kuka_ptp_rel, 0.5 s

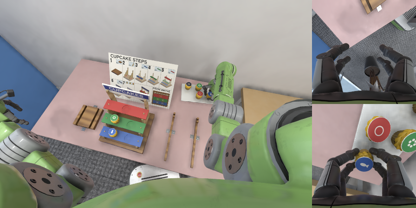R joints 31 14 45 26 31 -101 -3, 514 -455 43, 0 -1 -100, 100 6 0, 22, tips 18 -18 146, 18 20 146, -18 18 147, -18 -20 146. L joints 46 11 73 27 58 -145 45, 434 555 266, 0 0 -100, -85 -53 0, 71, tips 18 44 146, 18 -43 146, -18 -44 147, -18 44 146. Torso joints 759. Base. Camera 98 -11 827, 47 -8 -88, -17 -98 0

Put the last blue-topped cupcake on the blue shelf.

R: PTP_REL {A1 0.01, A2 -1.92, A3 4.74, A4 0.49, A5 2.11, A6 -4.54, A7 2.07}
R: GRIP(21.0)
L: PTP_REL {A1 -0.05, A2 0.03, A3 -0.02, A4 -0.02, A5 -0.02, A6 0.00, A7 0.03}
L: GRIP(72.1)
